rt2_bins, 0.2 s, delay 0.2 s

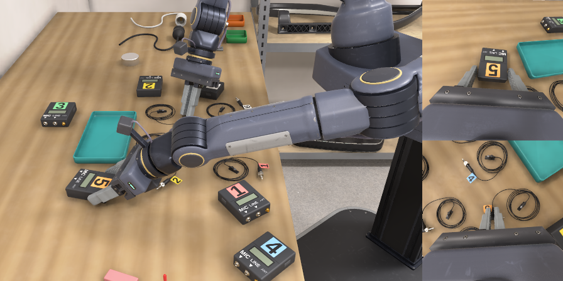R 424 -363 19, 43 18 -88, 39 -92 0, 7. L 711 -237 19, 51 -63 -59, -78 -63 0, 70. Camera 943 403 586, -50 -64 -58, -79 61 0

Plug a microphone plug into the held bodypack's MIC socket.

0 128 128 128 128 128 128 254 128 128 128 127 127 128 186
